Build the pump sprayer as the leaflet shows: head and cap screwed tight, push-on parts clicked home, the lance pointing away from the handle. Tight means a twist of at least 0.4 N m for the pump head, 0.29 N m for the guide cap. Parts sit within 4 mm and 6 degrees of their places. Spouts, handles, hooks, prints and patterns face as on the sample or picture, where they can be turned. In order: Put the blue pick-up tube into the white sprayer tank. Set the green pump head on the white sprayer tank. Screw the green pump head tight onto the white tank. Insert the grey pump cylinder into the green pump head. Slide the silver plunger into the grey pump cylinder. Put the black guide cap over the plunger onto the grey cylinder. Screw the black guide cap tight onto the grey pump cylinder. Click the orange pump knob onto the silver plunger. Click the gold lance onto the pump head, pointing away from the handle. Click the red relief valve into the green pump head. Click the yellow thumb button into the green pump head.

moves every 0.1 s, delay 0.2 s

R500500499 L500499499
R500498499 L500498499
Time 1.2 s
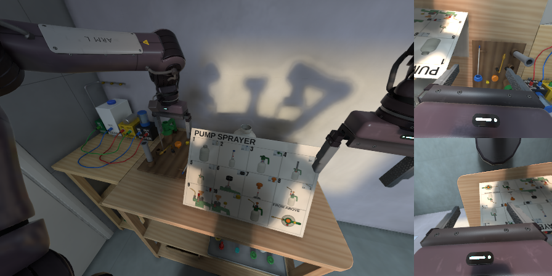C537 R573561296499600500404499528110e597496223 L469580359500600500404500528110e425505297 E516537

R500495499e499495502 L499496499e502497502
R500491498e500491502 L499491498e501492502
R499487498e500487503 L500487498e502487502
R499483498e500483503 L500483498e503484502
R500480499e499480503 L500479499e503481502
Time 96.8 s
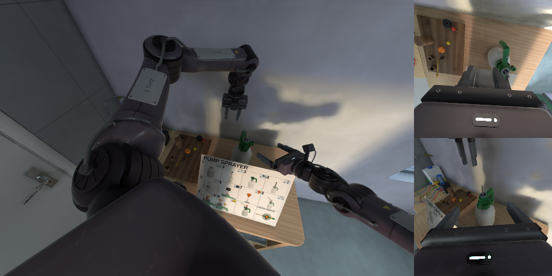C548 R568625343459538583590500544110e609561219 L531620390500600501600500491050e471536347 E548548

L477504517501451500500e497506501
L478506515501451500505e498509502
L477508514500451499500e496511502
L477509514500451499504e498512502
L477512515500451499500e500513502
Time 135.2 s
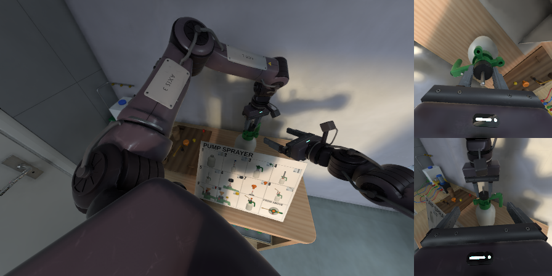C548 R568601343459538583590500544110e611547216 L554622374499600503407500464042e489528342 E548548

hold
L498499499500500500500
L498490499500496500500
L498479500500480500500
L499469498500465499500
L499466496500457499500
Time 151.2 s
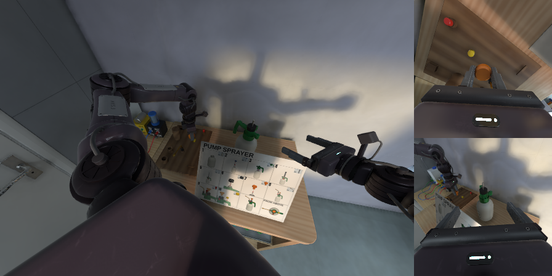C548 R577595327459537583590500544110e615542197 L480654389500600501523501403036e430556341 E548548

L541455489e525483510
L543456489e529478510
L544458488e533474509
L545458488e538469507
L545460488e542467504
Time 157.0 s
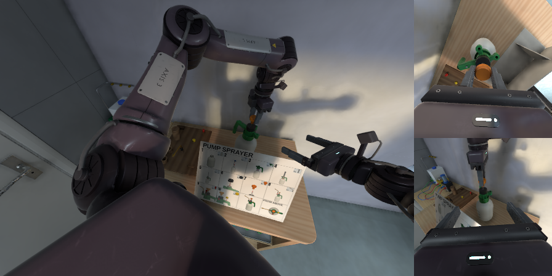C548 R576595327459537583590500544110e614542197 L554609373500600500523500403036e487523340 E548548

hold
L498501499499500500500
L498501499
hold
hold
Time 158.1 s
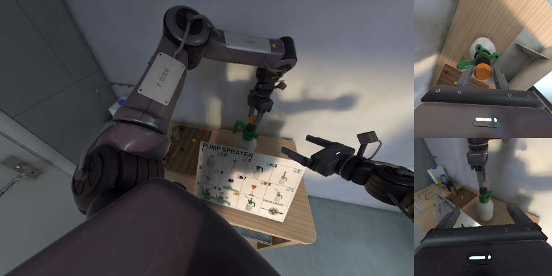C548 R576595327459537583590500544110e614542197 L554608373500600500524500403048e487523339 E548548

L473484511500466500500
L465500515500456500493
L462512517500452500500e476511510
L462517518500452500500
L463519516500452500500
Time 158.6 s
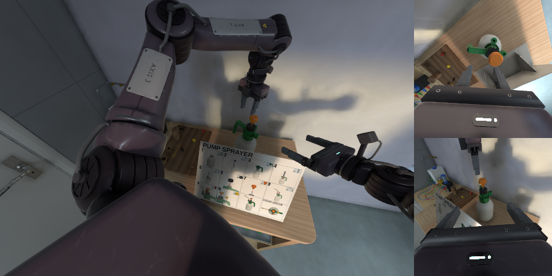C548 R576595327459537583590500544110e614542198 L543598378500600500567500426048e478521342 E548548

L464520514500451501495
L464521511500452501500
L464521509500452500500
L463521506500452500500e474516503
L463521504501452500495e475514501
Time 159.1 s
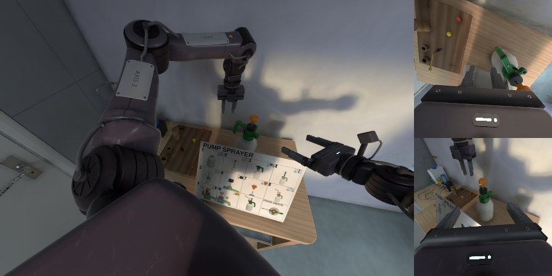C548 R576595327459537583590500544110e614542197 L523609387500600500600500508036e462530346 E548548

L463521502501452500500e473516499
L463521499500451500500e474517498
L463521496500451500500
L463521493500452500500
L463521490500452500500
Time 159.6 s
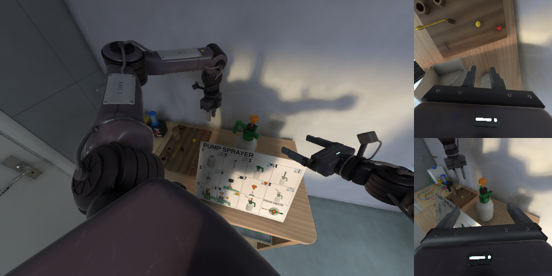C548 R576595327459538583590500544110e614542197 L503622390500600500553500585031e445539346 E548548

L463521488500452500497
L463521486500452500500
L463521485499452500500
L463523484499451500500
L463525484500452500500
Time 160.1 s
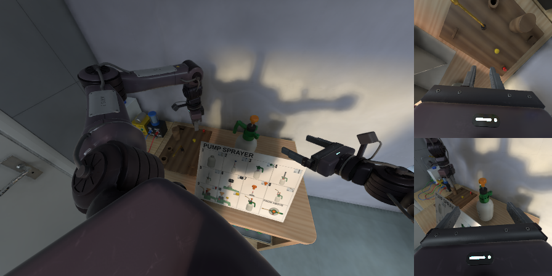C548 R576595327459537583590500544110e614542197 L483634385500600500465500594031e427551339 E548548

L465527485500455500500
L470528487500461500500
L482525492500476500500
L493519496500491500500
L499509499
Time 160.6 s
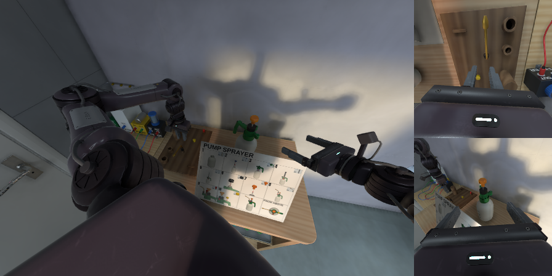C548 R577595327459537583590500544110e615542197 L464649378500600500406500535028e413559329 E548548

hold
L500499498500500500500
hold
hold
hold
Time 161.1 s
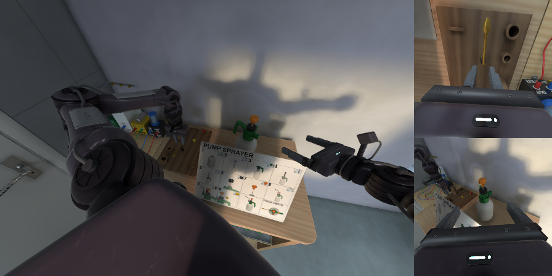C548 R577595327459538583590500544110e614542197 L462654377500600500404500527028e413559328 E548548

hold
hold
hold
L502498498
hold
hold
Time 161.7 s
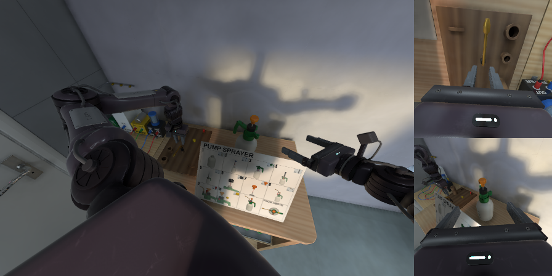C548 R577595327459538583590500544110e614542197 L462654377500600500404500527028e413559328 E548548

hold
L500506500500500500497
L500514500500499500493
L500521501
L500524501501499500496
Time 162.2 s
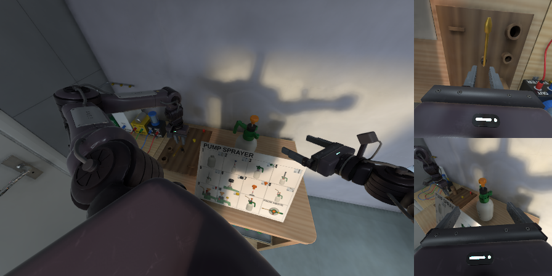C548 R577595327459537583590500544110e615542197 L463656378500600499404500527028e414559329 E548548

L500521500
L500514499
L500507498
hold
hold
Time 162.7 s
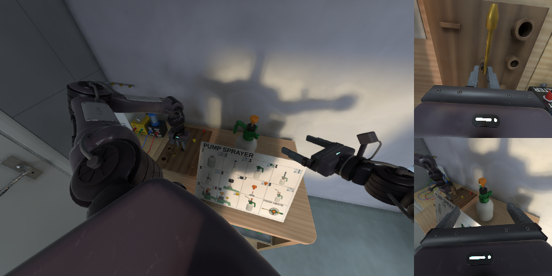C548 R577595327459538583590500544110e614542197 L463667378500600500403500525018e418557333 E548548

L500498499500500500493
hold
hold
hold
hold
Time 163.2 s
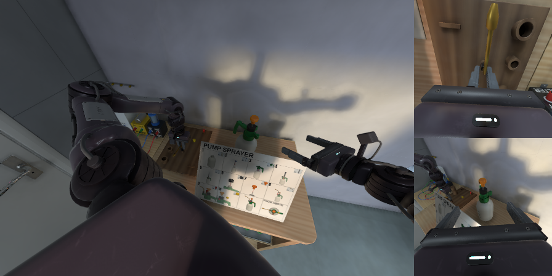C548 R577595327459537583590500544110e615542197 L463667378500600500403500525011e419557333 E548548

L500501498
L500503498500500500496
hold
L500501499500500500497
hold
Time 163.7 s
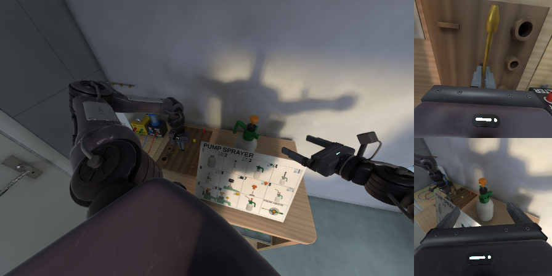C548 R577595327459537583590500544110e615542197 L463668378500600500403500525006e419557334 E548548

hold
L500501499501500500504
hold
hold
hold
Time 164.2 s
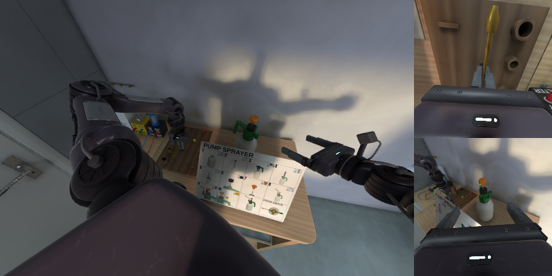C548 R577595327459537583590500544110e614542198 L463668378500600500403500525006e419557334 E548548

L500501499500500500500
hold
hold
L500492499
L502481499500503500500
L512470499500516500500
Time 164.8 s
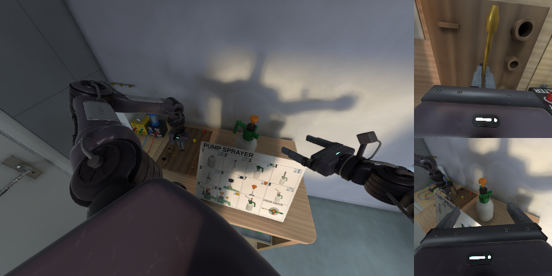C548 R577595327459537583590500544110e614542198 L463668378500600500403500525006e419557334 E548548

L523464499500531499500
L531465499500541500500
L534468500500546501500
L535471501500548500500
L535473501500548500500
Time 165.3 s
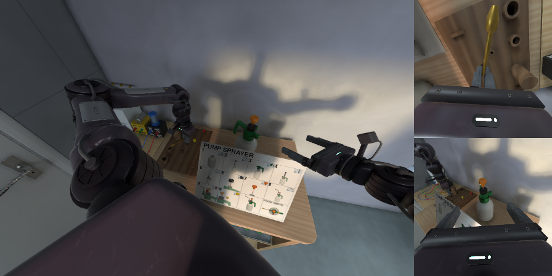C548 R577595327459537583590500544110e615542197 L473652379500600500427500569006e419556334 E548548

L534473500500548500500
L534473499500549500500
L533473498500549500500e527485513
L533473498500548500500e527483512
L533472498501548500500e529485511
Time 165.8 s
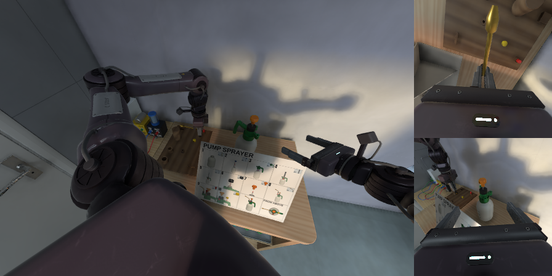C548 R577595327459538583590500544110e614542197 L492637379500600500512500599006e430552341 E548548

L532472497500548500500e529482509
L532472496500548500500e529474506
L531471495500548500500e530474504
L530470494500549500500e530475502
L529470493500549500500e530473499
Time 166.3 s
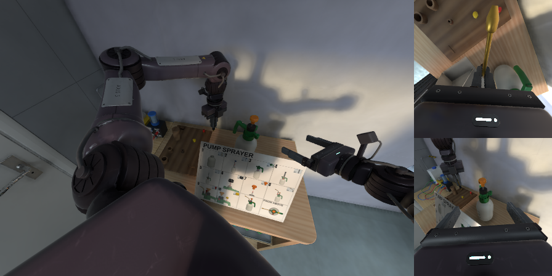C548 R576595327459538583590500544110e614542197 L510622378500600500586500551006e444541346 E548548

L529469492500548499500e529473497
L529469491500548499500e530471494
L528469491501548500500e531471491
L527468491501548500500e531475490
L528468490500549500500e531479489
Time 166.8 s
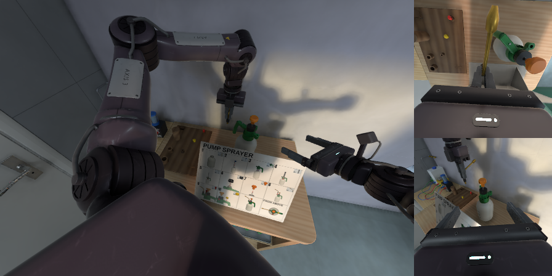C548 R576595327459537583590500544110e614542197 L526606375500600500593500462006e458527344 E548548

L527469489500549500500e532480488
L526471489500548500500e531481486
L527473489500548500500e532482485
L527478488500549500500e532485484
L527483488500549499500e531488483
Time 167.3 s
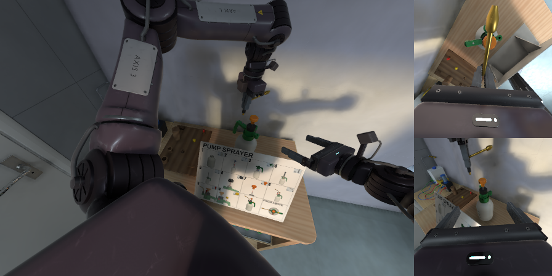C548 R576595327459537583590500544110e614542197 L541589370500600500526500403006e472514338 E548548

L526493489500549500500
L525505489500547500500
L522525490500541500500
L517542493500534499500
L510549496500522499500e511526515
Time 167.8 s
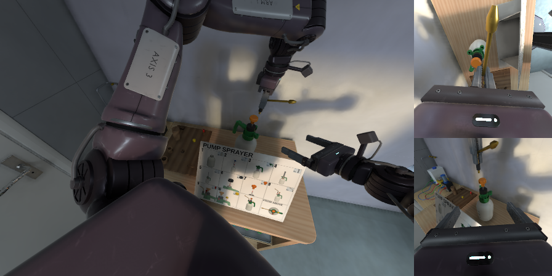C548 R576595327459537583590500544110e614542198 L556586365500600500440500420006e487508330 E548548

L504547497500511499500e508530518
L500536498e506524513
L499523499e505517508
L499510498500500500500e505511504
L499502498
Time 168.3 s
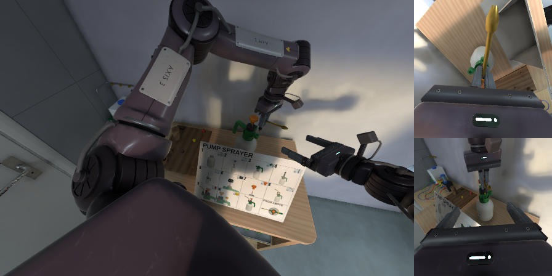C548 R576595327459538583590500544110e614542197 L561609363500600500420500441006e491519335 E548548

hold
L499499499
hold
hold
hold
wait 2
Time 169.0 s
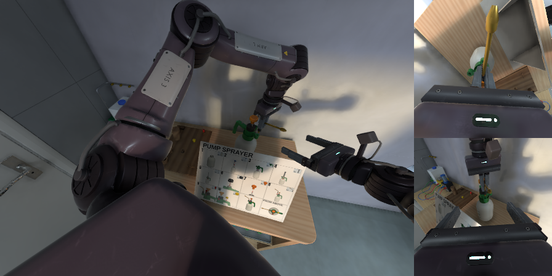C548 R576595327459537583590500544110e614542197 L561611363500600500420500441006e492521337 E548548

L498499498
L497499499
L498499499
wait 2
L498504499
L498508500500499500500
L498509500500498500500
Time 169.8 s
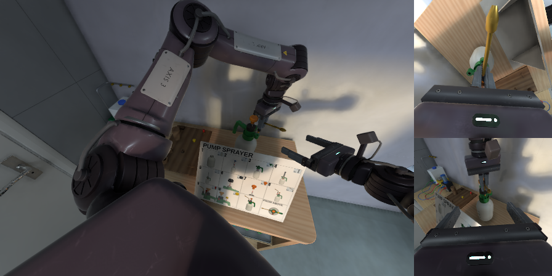C548 R576595327459537583590500544110e614542197 L560611363500600500420500441006e491521337 E548548

L498509500e504511504
L498508499e503512505
L498507499e503510503
L499507499
L499506499
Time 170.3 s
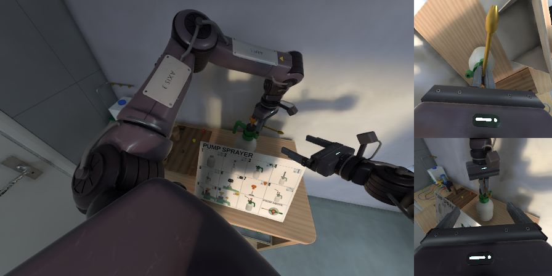C548 R576595327459537583590500544110e614542197 L560616364500600499421500439006e491525339 E548548

hold
hold
hold
hold
L499506499
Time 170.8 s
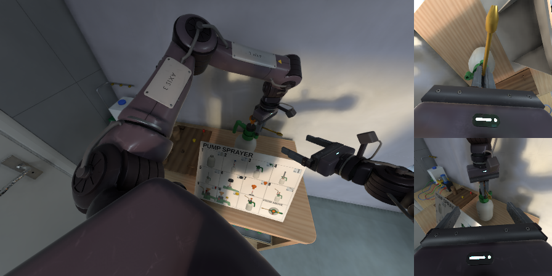C548 R576595327459537583590500544110e614542197 L560618364500600500421500439006e491526340 E548548

L499511499
L498515499
L498519499
L498520500
L497519501
L496515501
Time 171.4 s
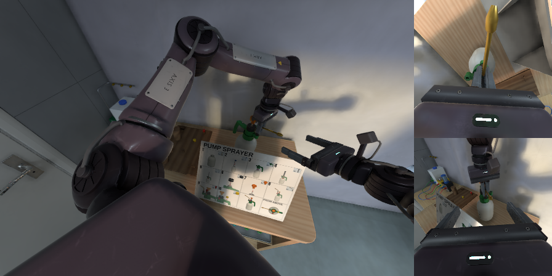C548 R577595328459537583590500544110e615542199 L561619365501600500421501439006e493527341 E548548

L496510501500500501500
L496505501
L496502501
L496501500
L497501499
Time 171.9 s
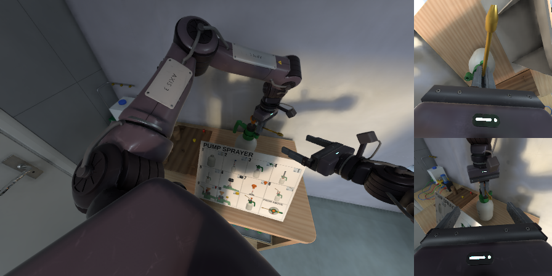C548 R577595328459537583590500544110e614542198 L561618364501600499421500439006e492527341 E548548

hold
hold
L498499499501500501490
L498498499501500501520
hold
hold
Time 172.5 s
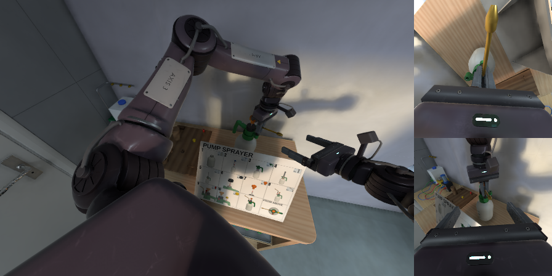C548 R576595327459537583590500544110e614542197 L560618364501600500421500439006e491526340 E548548

hold
hold
hold
hold
hold
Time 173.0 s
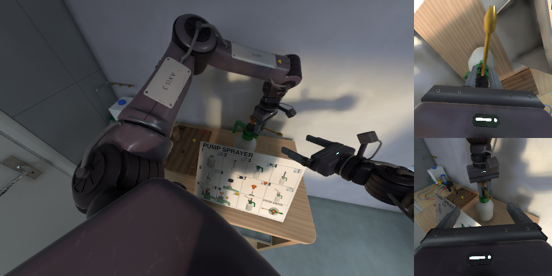C548 R576595327459537583590500544110e614542197 L560618364500600500421500439026e491526340 E548548

hold
L499490498
L499480498
L499472499
L498467500
L491463508500497500500
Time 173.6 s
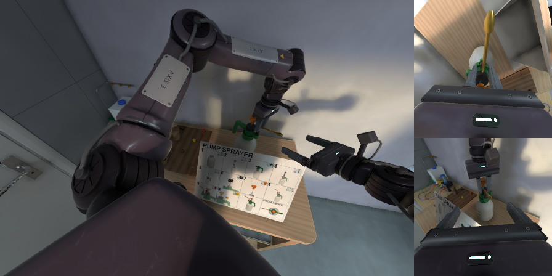C548 R576595327459537583590500544110e614542197 L560613364500600500421500439026e490524339 E548548

L483465519500494500503
L473480532500491500500
L465497542499489500505
L461510546500488500500
L461518544500487500500
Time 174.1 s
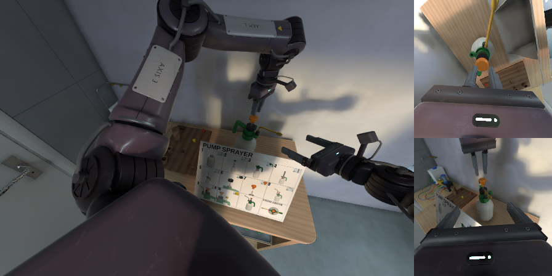C548 R576595327459537583590500544110e614542198 L551598375500600500427500431031e486518338 E548548

L461525538500487500500
L460530533501487500505
L460535529501486501500
L462538525500487500500
L463541522500487500500
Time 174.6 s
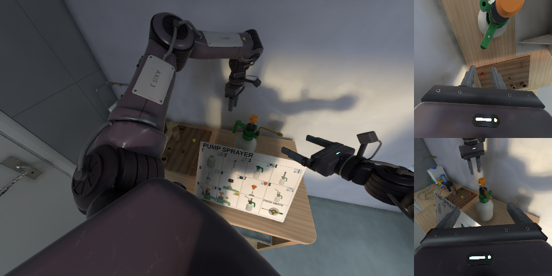C548 R576595327459538583590500544110e614542197 L530611397500600500446500416036e478526343 E548548

L463543520501487500500e490531510
L464545517501487500500e489535509
L464546515500488500500e494537507
L465546514500488500500e500538504
L466546514501489500500
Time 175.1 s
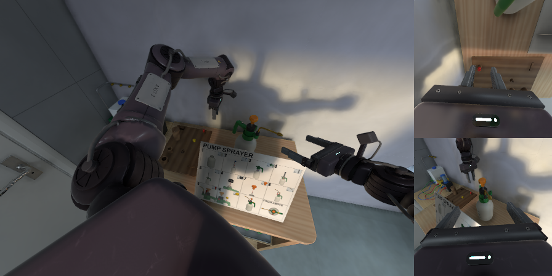C548 R576595327459538583590500544110e614542197 L510635409500600499469500405036e470541349 E548548

L471544512501490500500
L478539508501492500500e515536499
L487530503e515531497
L495521499501498500500e513522496
L500509498e510511497
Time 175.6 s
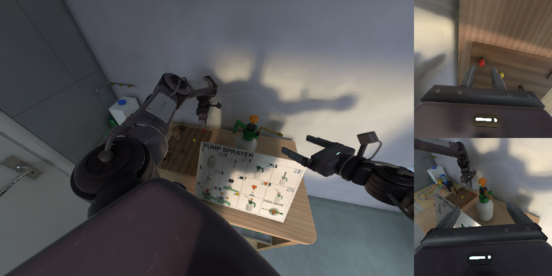C548 R576595327459538583590500544110e614542197 L495660417500600500487500401036e471560349 E548548

L500501497500500500500e509505498
hold
L499498497
hold
hold
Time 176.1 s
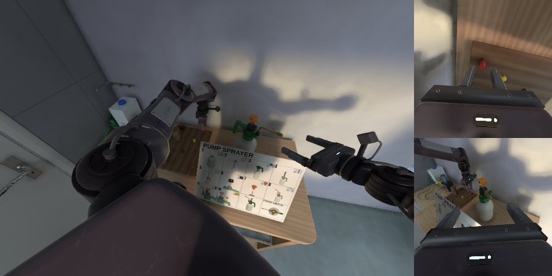C548 R576595327459537583590500544110e614542197 L494664417500600500488500401036e474565349 E548548

hold
hold
hold
L500497495
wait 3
L500508497500500500493
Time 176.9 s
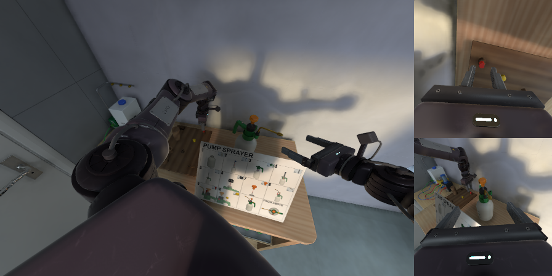C548 R576595327459537583590500544110e614542197 L494663417500600500488500401036e473564349 E548548

L500517498500500500492
L501519498
L500516498
L500508497
L499501496
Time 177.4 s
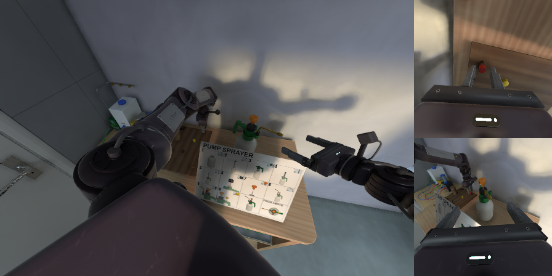C548 R576595327459538583590500544110e614542197 L495671417500600499488499401028e478570347 E548548

hold
L499498497501500500479
L499498497
hold
hold
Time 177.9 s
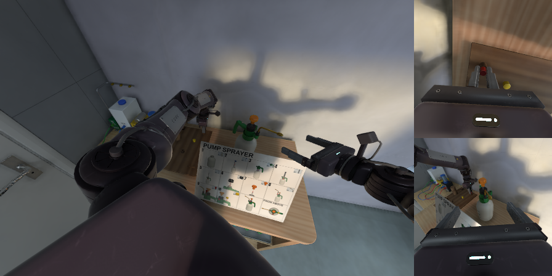C548 R576595327459537583590500544110e614542197 L495672417500600500488500401014e479573347 E548548

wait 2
L499489496
L501478495
L507466492500498500500
L515457486500496500500
L524451481500494500500
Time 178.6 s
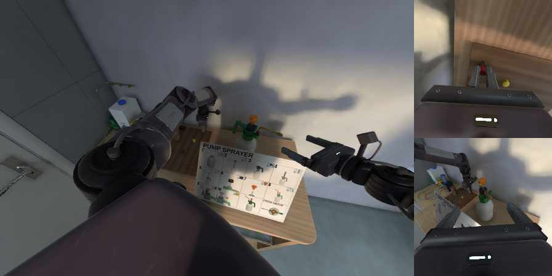C548 R576595327459538583590500544110e614542197 L495668417500600500488500401013e475568348 E548548

L530450479499492500500
L533451478499492500500
L534452477499492500500
L535453477500492500500e513477498
L536454477500492500500e519473496
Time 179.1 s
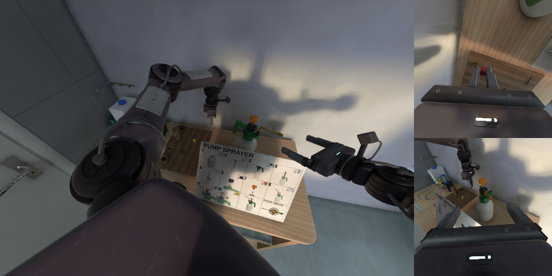C548 R576595327459537583590500544110e614542197 L509643409500600500499500400013e467552350 E548548

L537455476500492500500e525471494
L538456475500492500500e529472492
L539457475500492500500e532472489
L540460475500491500500e536474486
L542463474500491500500e539475482
